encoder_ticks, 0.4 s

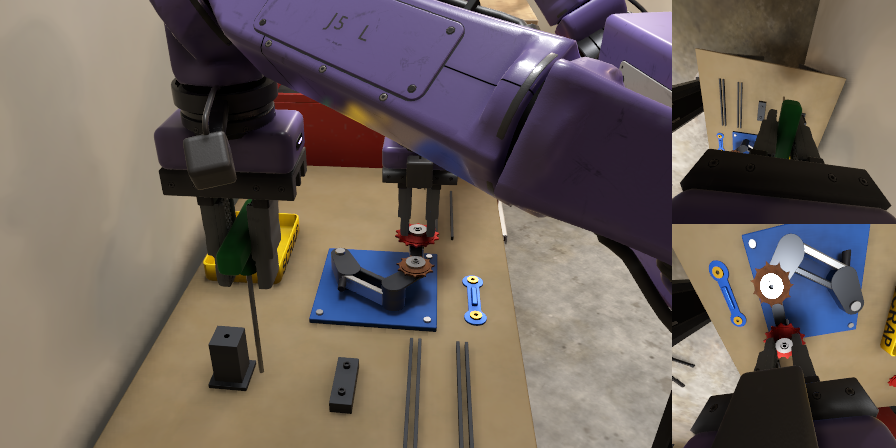R joints 149 29 39 132 -38 -62 4, 354 -122 73, 0 0 -100, 98 -18 0, 24. L joints 119 38 78 82 -25 -124 -13, 543 192 232, 0 0 -100, 98 -18 0, 21. Torso joints 691. Base. Camera 479 593 506, -2 -86 -51, -100 4 -3
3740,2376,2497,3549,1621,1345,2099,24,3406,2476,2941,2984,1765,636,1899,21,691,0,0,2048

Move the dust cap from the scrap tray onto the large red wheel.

3739,2376,2496,3549,1621,1345,2098,36,3406,2476,2941,2984,1765,636,1899,0,691,0,0,2048
